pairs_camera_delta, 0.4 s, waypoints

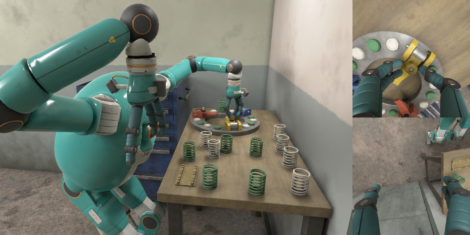R -63 51 547, 2 95 32, 30 -31 90, 126, tips 0 -75 146, 12 74 147, -12 74 147. L 284 -17 1285, 3 95 31, -79 22 -57, 34, tips 0 25 145, 12 -27 147, -12 -26 147. Base. Camera 1287, -2 -95 -31

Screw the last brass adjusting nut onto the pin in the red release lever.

R: position x=+0 y=+0 z=+0 | L: position x=+31 y=-12 z=-18 rotation rx=-1.0 ry=-40.1 rz=-13.1 grip=+1 thumb thumb_x=+0 thumb_y=+1 thumb_z=+0 index index_x=+0 index_y=+1 index_z=-1 middle middle_x=+0 middle_y=+1 middle_z=+0 | base forward=+0 left=+0 turn_left=+0.0
